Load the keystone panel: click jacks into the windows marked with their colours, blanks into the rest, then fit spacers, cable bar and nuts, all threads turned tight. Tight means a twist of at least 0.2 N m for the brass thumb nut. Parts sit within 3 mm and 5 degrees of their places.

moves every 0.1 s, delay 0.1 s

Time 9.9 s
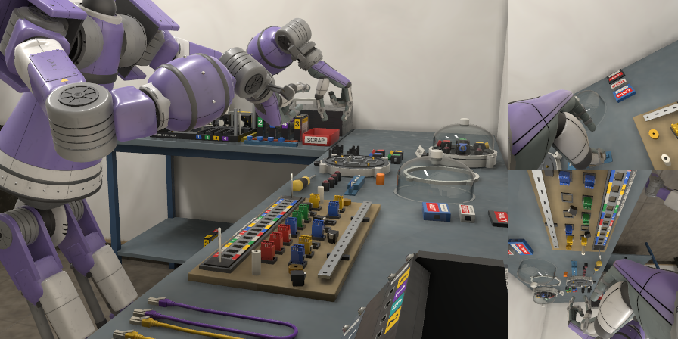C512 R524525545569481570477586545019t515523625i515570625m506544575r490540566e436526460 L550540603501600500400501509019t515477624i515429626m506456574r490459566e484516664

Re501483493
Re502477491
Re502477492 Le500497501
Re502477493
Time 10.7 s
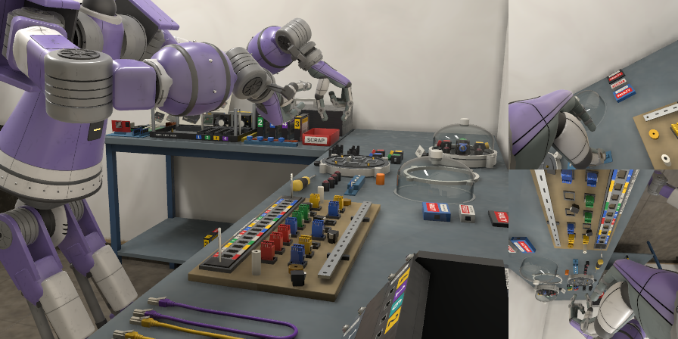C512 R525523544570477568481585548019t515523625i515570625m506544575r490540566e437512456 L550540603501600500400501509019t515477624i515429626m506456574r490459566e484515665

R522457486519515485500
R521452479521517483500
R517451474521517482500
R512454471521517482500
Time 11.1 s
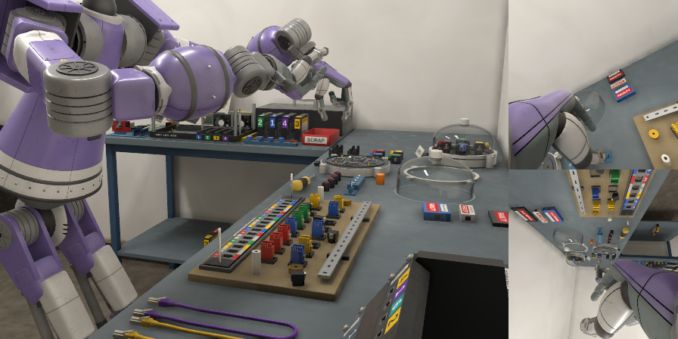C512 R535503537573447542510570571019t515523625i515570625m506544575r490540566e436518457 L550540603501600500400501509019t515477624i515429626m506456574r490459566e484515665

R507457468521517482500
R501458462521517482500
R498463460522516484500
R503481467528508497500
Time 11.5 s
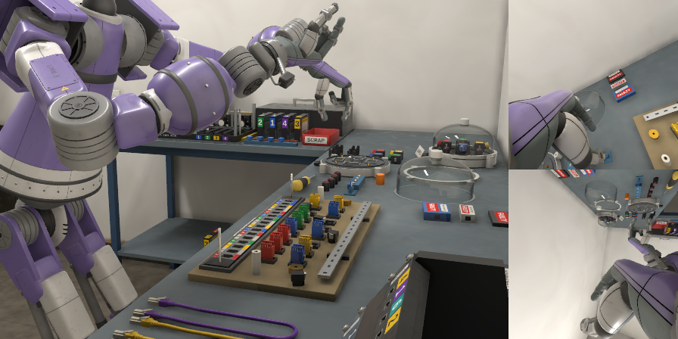C512 R538483522561421505544539581019t515523625i515570625m506544575r490540566e436532464 L550540603501600500400501509019t515477624i515429626m506456574r490459566e484515665

R510501478534498510500
R515514487536492518500
R517523492536490521500
R516529493537491523500
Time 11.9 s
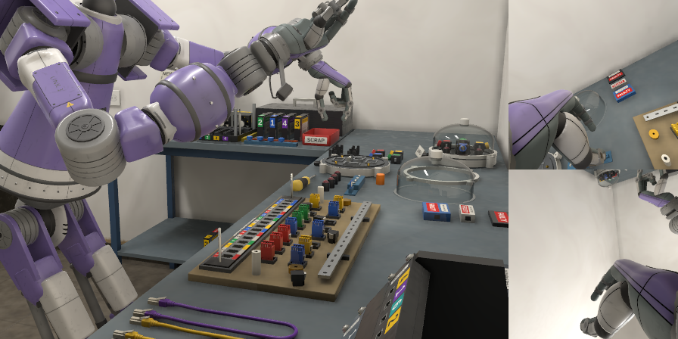C512 R542481509569435468544503590019t515523625i515570625m506544575r490540566e437536468 L550540603501600500400501509019t515477624i515429626m506456574r490459566e484515665

R515535493539492525500
R513540492540495527500
R509543492538499527500
R504547492539502527500
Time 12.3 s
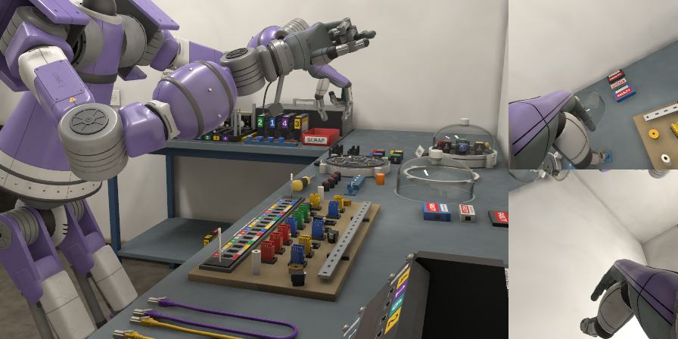C512 R549498505588488454540466585019t515523625i515570625m506544575r490540566e438535467 L550540603501600500400501509019t515477624i515429626m506456574r490459566e484515665

R500549491539505527500
R494549490537509527500
R489548490534512527500
R482548490533516527500
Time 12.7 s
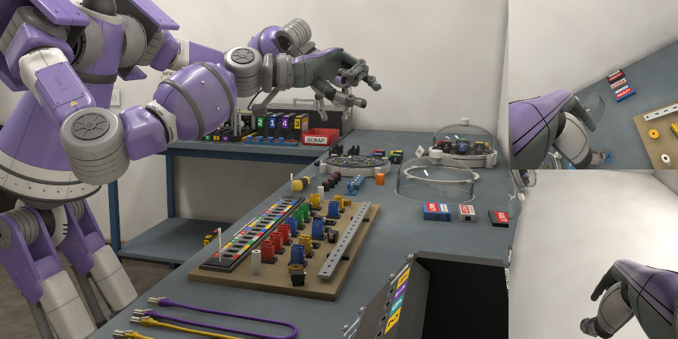C512 R548522501576549458564445553019t515523625i515570625m506544575r490540566e438537469 L550540603501600500400501509019t515477624i515429626m506456574r490459566e484515665

R477546489532520526500
R472544488530523526500e498510508
R467542489527525526500
R465535489523526524500
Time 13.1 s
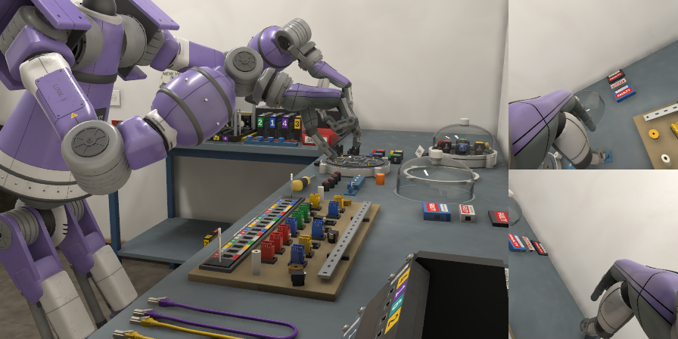C512 R537544497538590478592462505019t515523625i515570625m506544575r490540566e437542473 L550540603501600500400501509019t515477624i515429626m506456574r490459566e484515665

R466531491519525522500
R478528495511516514500
R492529498
R500533499
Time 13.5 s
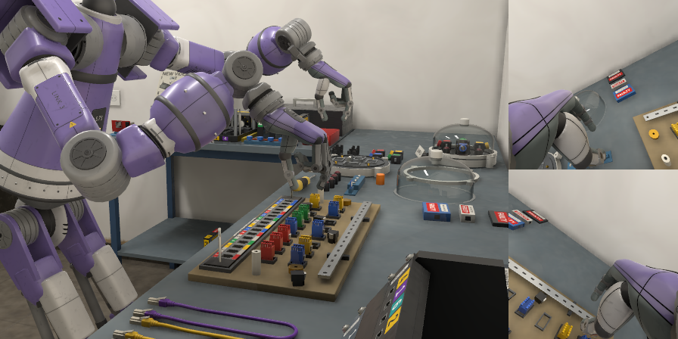C512 R523559495506600499594494467019t515523625i515570625m506544575r490540566e435547476 L550540603501600500400501509019t515477624i515429626m506456574r490459566e484515665

R501536499
R500534499
R500528500
R500516500
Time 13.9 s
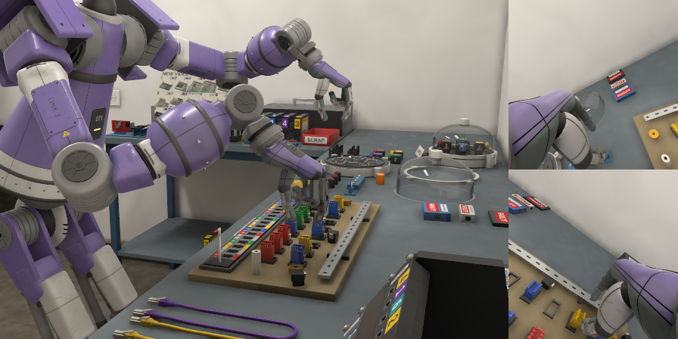C512 R522574495505600498594495467019t515523625i515570625m506544575r490540566e430552478 L550540603501600500400501509019t515477624i515429626m506456574r490459566e484515665

hold
hold
hold
R501506500500501500500
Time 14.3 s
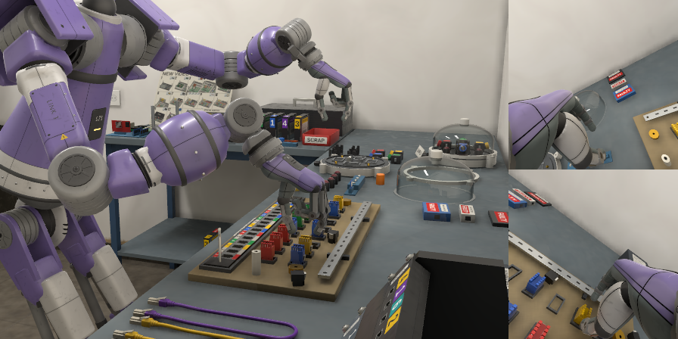C512 R522578495505600498594495467019t515523625i515570625m506544575r490540566e429553479 L550540603501600500400501509019t515477624i515429626m506456574r490459566e484515665

R501511500
R501512500
R500509500t500505500i500498500
R500505500t500507500i500496500
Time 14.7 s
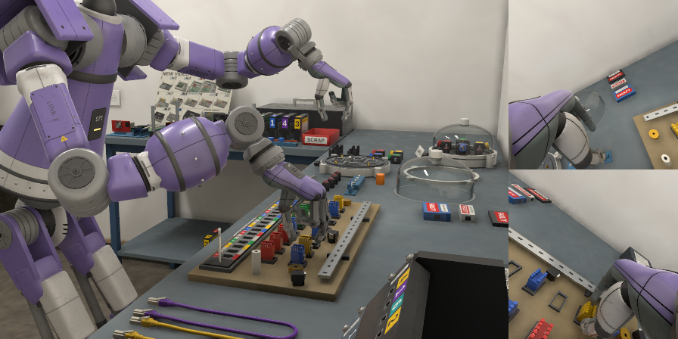C512 R523582494505600498594495466019t515523625i515570625m506544575r490540566e428554480 L550540603501600500400501509019t515477624i515429626m506456574r490459566e484515665

Ri500496500
Rt500506500i500496500
Rt500505500i500496500
Rt500505500i500496500
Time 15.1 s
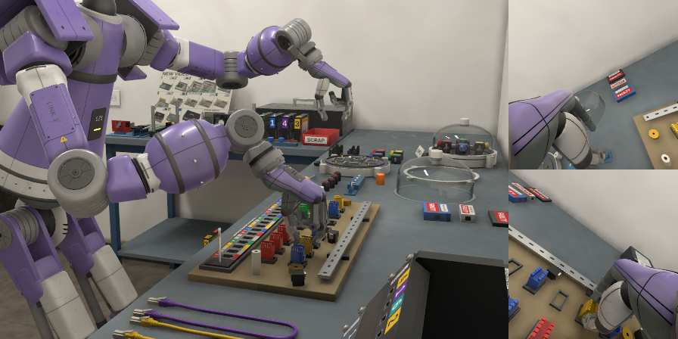C512 R523583495505600498594495466009t515531625i515566625m506543574r490540566e428554480 L550540603501600500400501509019t515477624i515429626m506456574r490459566e484515665

Rt500501499i500499500
Rt501513495i502488496m500500498r500500498
Rt503526489i504476490m500500497r500500497
Rt504534484i506468484m500500497r500500497
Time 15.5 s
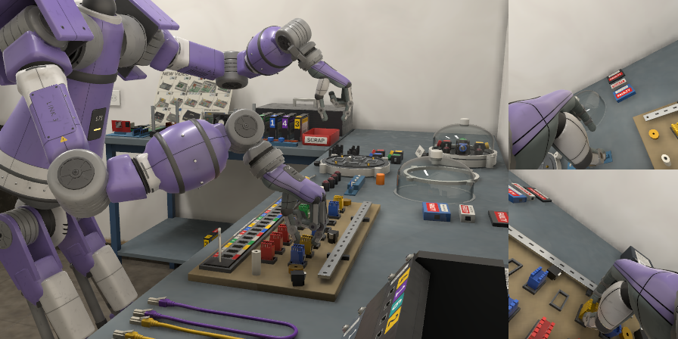C512 R523583494505600498594495466006t515533624i515564625m506543573r490540565e428554480 L550540603501600500400501509019t515477624i515429626m506456574r490459566e484515665

R500497500i506469485m500500497r500500497
R500483500m500500497r500500497e504494494
R498470503m500500497r500500497e508491493
R491472516t504532485m500500497r500500497
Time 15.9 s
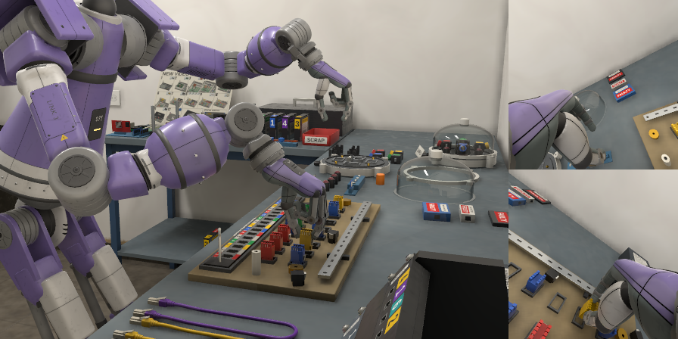C512 R523578495505600498594494466005t515534624i516563625m506544570r490541561e429553479 L550541603501600500400501509019t515477624i515429626m506456574r490459566e484515665

R483483531500500500500
R477492544m500500497r500501497
R473498552
R472500552m500500497r500501498
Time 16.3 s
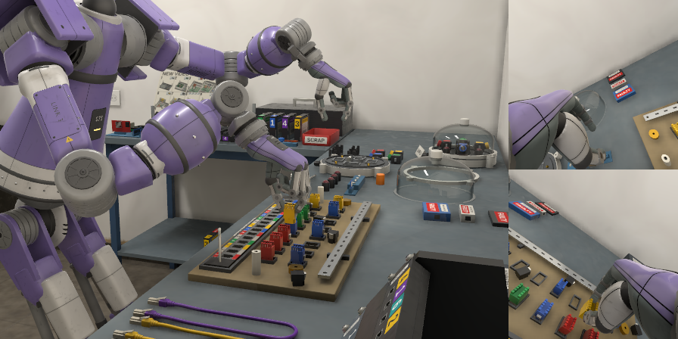C512 R515571510506600498594494466005t515534624i516563625m507544566r490541558e430555482 L550540603501600500400501509019t515477624i515429626m506456574r490459566e484515665

R473501549
R479507539m500501498r500501499
R485514529e495508512
R492519515
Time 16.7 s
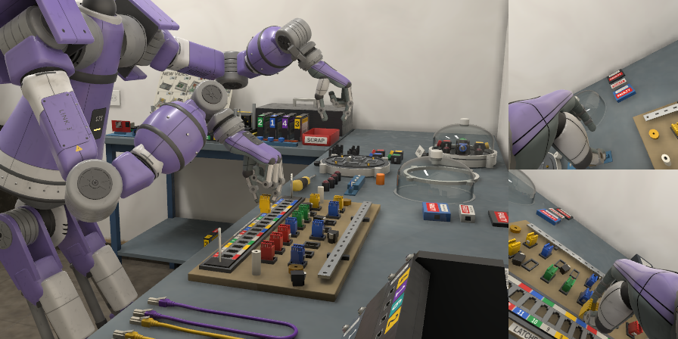C512 R504573529506600498594494466005t515534624i516563625m507544563r490542556e429561492 L550540603501600500400501509019t515477624i515429626m506456574r490459566e484515665

R498520504
R500513500
R500504500
hold
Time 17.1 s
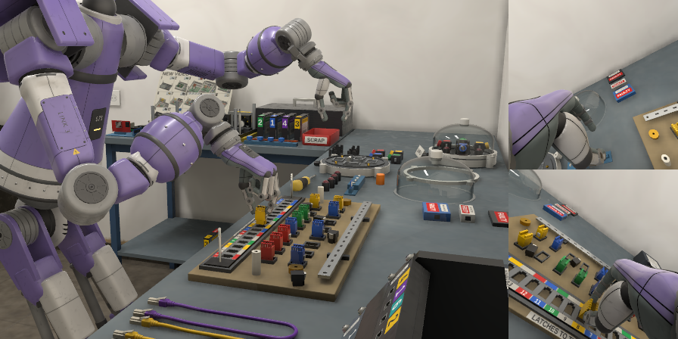C512 R503580531505600498594494466005t515534624i516563625m507545563r490543556e426562493 L550540603501600500400501509019t515477624i515429626m506456574r490459566e484515665

hold
R498501500499501498500
R497502500499502497500
R498503500499501497500
R499504500
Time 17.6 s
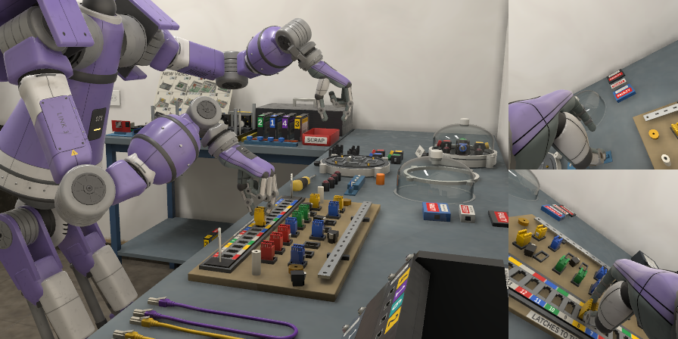C512 R502580531508600497593491464005t515534624i516563625m507545563r490543556e425563493 L550540603501600500400501509019t515477624i515429626m506456574r490459566e484515665

R500506500
R500508500
R500512500
R500516500
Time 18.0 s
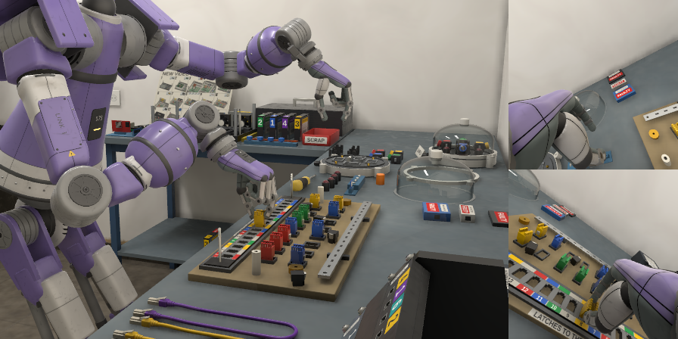C512 R502582532509599497593490465005t515534624i516563625m507545563r490543556e423564493 L550540603501600500400501509019t515477624i515429626m506456574r490459566e484515665

R500514499
hold
R500505499
R500499499
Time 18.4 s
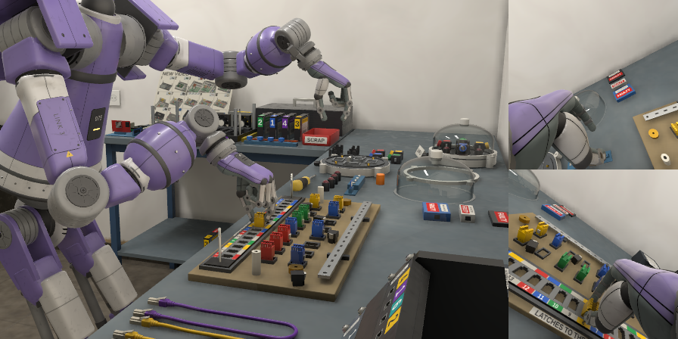C512 R502584532510599497593489465005t514534624i516563625m507545563r490543556e422564493 L549540603501600500400501509019t515477624i515429626m506456574r490459566e484515665

R500498499
hold
R500499500
hold
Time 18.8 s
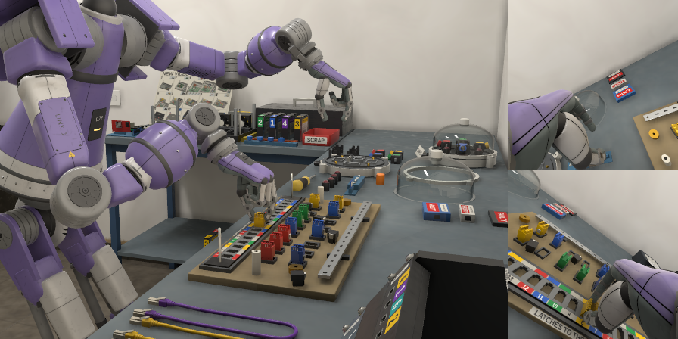C512 R502583532509600497593491465005t515534624i516563625m507545563r490543556e423564493 L550540603501600500400501509019t515477624i515429626m506456574r490459566e484515665

Rt503525490i504476491
Rt501509498i501492498
Rt500499500i499500500
Rt499499500i497501500
Rt499499499i499501499
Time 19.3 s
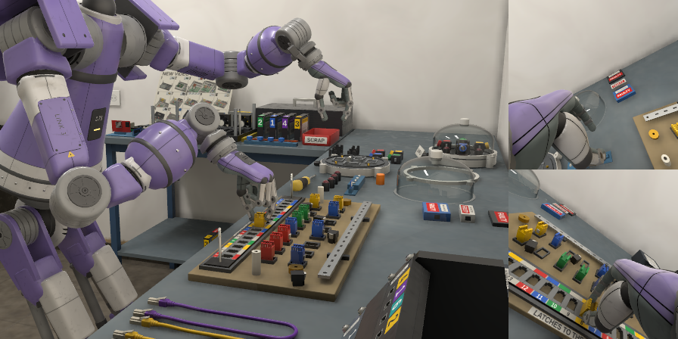C512 R502583531509600497593490465007t515533624i517564625m507545563r490543556e423564493 L550540603501600500400501509019t515477624i515429626m506456574r490459566e484515665

Rt500498499i500502499
Rt500493500i500506500m500500502r500499501
Rt500492500i500507500m500499505r500499505
Rt500494501i499504501m500500506r500498506
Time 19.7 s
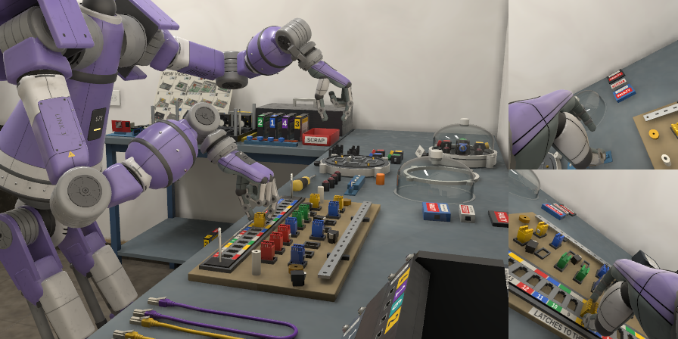C512 R502583532509600497593490465012t515529624i516568625m507545563r490542556e423564493 L550540603501600500400501509019t515477624i515429626m506456574r490459566e484515665

Ri499500500m500500506r500498506
R500498500m500500506r500499505
R501486500m500500502
R505475501i500499500m500500502r500500502e518493501
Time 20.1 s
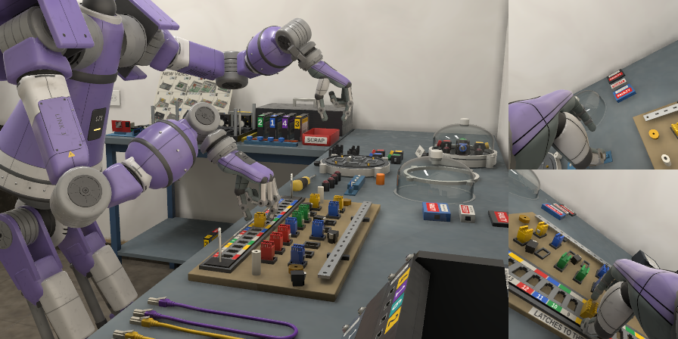C512 R502583531509600497593490465019t515523624i515571625m507544571r490540564e423564493 L550540603501600500400501509019t515477624i515429626m506456574r490459566e484515665

R521477503500500501500m500500502r500500501
R538486505501499503500
R545496506501499503500
R541506506501499502500
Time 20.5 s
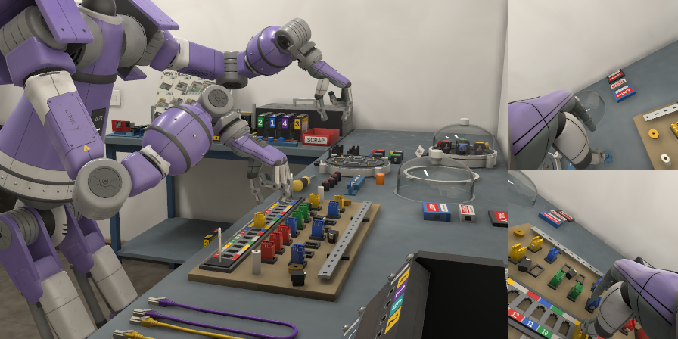C512 R511574533507600497593492465019t515523624i515571625m507544574r490540566e434560496 L550540603501600500400501509019t515477624i515429626m506456574r490459566e484515665

R524510504
R508509501
R501506500
R499503500
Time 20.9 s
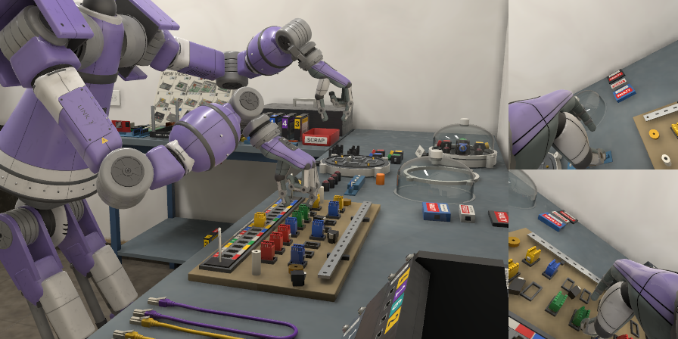C512 R522577534505600498594495466019t515523624i515571625m507544574r490540566e441557501 L550540603501600500400501509019t515477624i515429626m506456574r490459566e484515665

hold
hold
R500506500500501500500
R500513500
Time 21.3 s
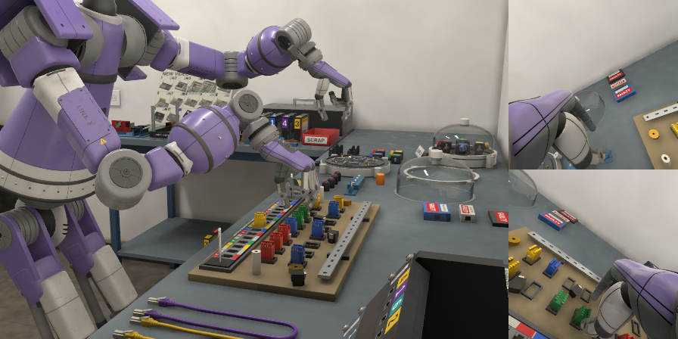C512 R522578534505600498594494466019t515523624i515571625m507544574r490540566e440558501 L550540603501600500400501509019t515477624i515429626m506456574r490459566e484515665

R500513500500501500500
R500510500t500503500i500498500
R500506500t500505500i500496500
Rt500505500
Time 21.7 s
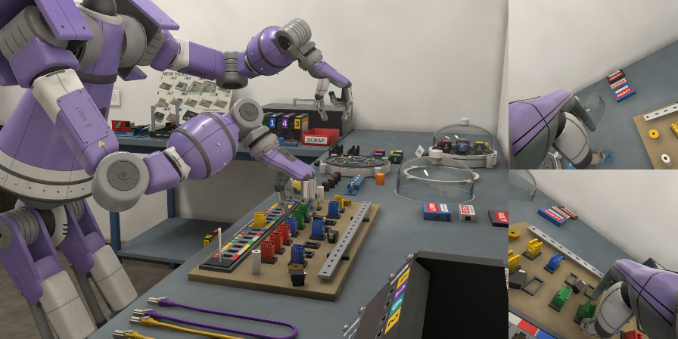C512 R522583534505600498593494464018t515524624i515570625m507544574r490540566e438559501 L550540603501600500400501509019t515477624i515429626m506456574r490459566e484515665

Rt500505500i500496500
Rt500505500i500496500
Rt500504500i500496500
Rt500505500i500496500
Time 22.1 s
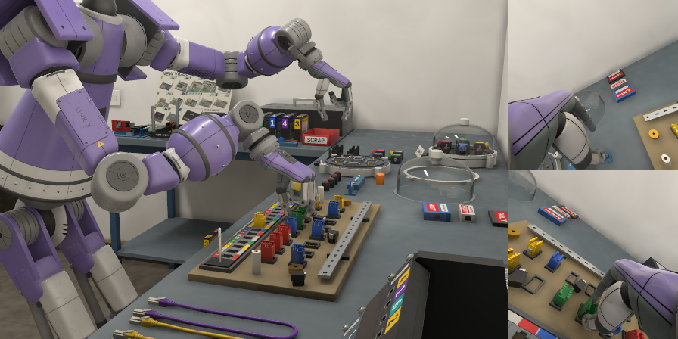C512 R522583534505600498593494464010t515530625i515566625m507544574r490540566e438559501 L550540603501600500400501509019t515477624i515429626m506456574r490459566e484515665

Rt501505498i501495499
Rt502518493i503483494m500500498r500501498
Rt503530487i505472488m500500497r500500497
R500497500t504533485i506468485m500500497r500500497
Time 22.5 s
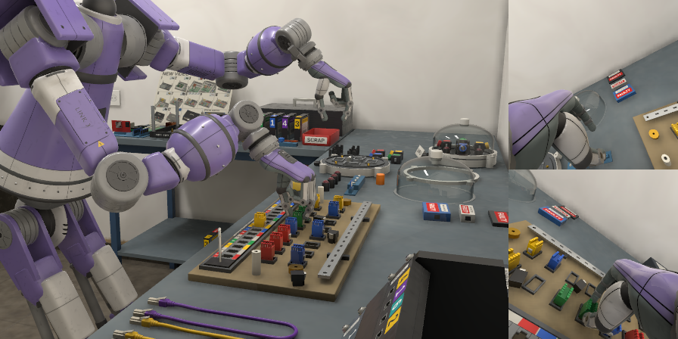C512 R522583534505600498593494464006t515532624i516563625m507544574r490540565e438559501 L550540603501600500400501509019t515477624i515429626m506456574r490459566e484515665

R500483500m500500497r500500497e507494498
R498470499m500500497r500500497e510491496
R488473488m500500497e501495488
R476483476m500500497r500501497
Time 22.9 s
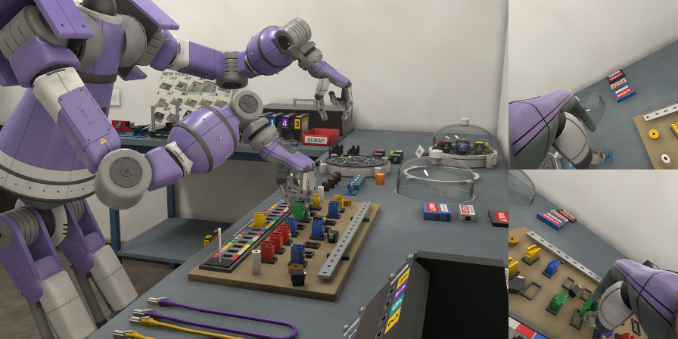C512 R522576534505600498593494464005t515533624i515563625m507544570r490540561e441557500 L550540603501600500400501509019t515477624i515429626m506456574r490459566e484515665

R466492467
R461497462m500500497r500501497
R459500460
R461502462m500500497r500501498
